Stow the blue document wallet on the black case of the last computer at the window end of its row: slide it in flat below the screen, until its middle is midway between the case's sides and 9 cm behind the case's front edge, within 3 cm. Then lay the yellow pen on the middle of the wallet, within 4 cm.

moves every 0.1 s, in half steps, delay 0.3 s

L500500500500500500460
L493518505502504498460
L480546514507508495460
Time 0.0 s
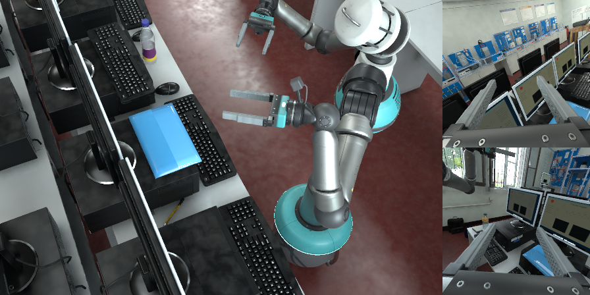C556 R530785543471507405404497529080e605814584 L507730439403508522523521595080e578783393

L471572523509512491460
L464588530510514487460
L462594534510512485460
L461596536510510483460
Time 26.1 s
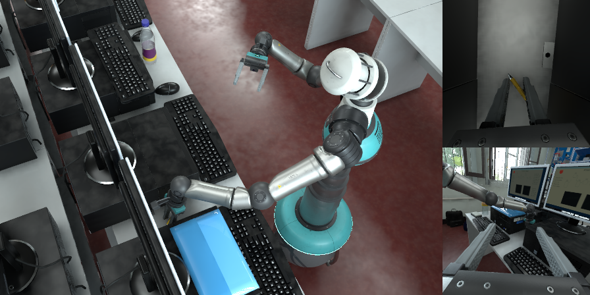C556 R530832543471507405404497529080e605861584 L460906443476597490446495584026e539839435

L498502502
hold
L500502500
L500498500
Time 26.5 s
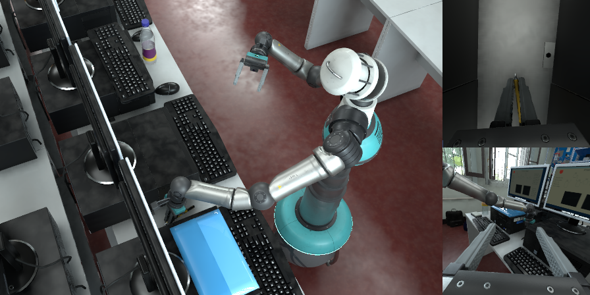C556 R530832543471507405404497529080e605861584 L460906443476597491446495584008e539839434

L502474496
L503446492
L503436490
L503442490
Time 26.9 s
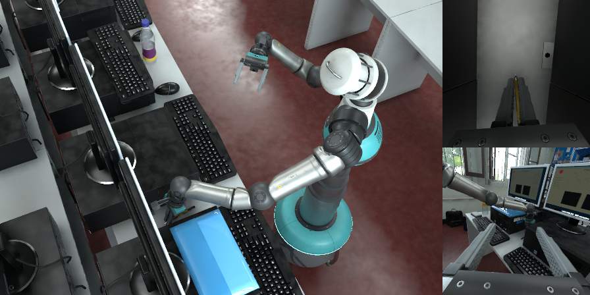C556 R530832543471507405404497529080e605861584 L460904443476597491446495584008e540839433

L503466494500500500500
L502488498
hold
hold
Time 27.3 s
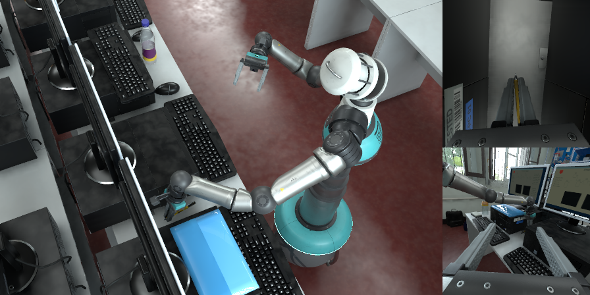C556 R530832543471507405404497529080e605861584 L461893441476597491446494584008e540835428

L500470498
L502436496
L509412491500502500500
L518404484
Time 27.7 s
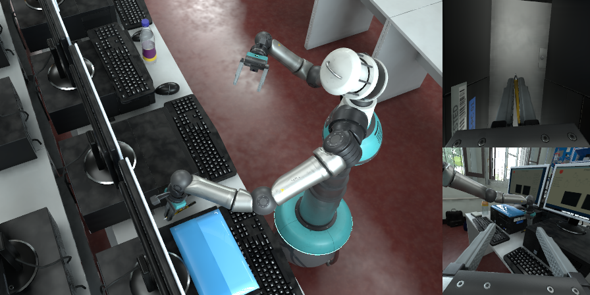C556 R530832543471507405404497529080e605861584 L461890441476597491446495584008e540835427

L530406471500504502500
L539414458498506502500
L547428443498508504500
L550440434498508504500
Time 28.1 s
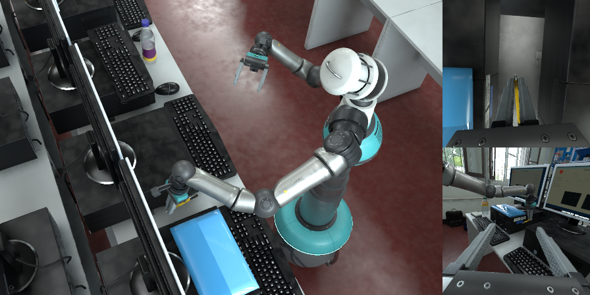C556 R530832543471507405404497529080e605861584 L464870437475596491447494585008e542828420

L554456424498508504500
L552468418498508504500
L551478416498508504500
L551486416498508504500
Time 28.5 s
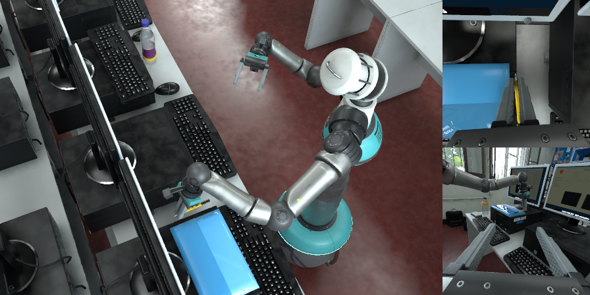C556 R530832543471507405404497529080e605861584 L476857422471595490452495588008e553820404

L551496416498508504500
L550504418
L543510431500502502500
L533514446
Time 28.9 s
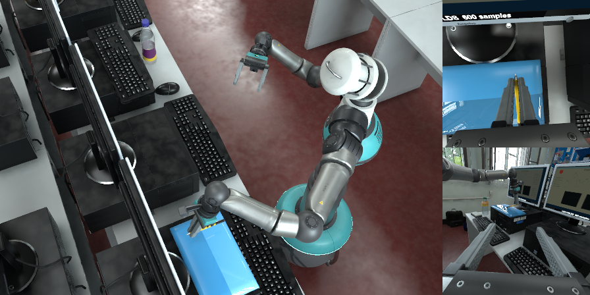C556 R530832543471507405404497529080e605861584 L489855401468594490458495591008e572802392

L518510470500498500500
L505504489
hold
L500500500
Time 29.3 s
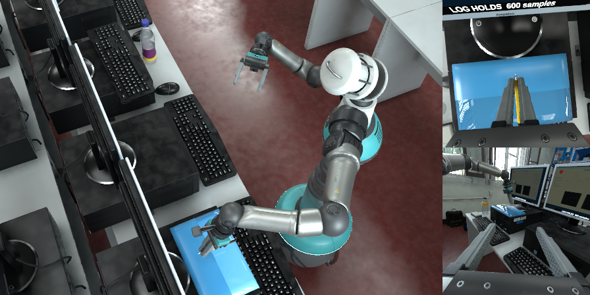C556 R530832542471507405404497529080e605861584 L495858392468594491458494591008e580790390

L500502500
L502516498
L502530496
L503534494
L503532494
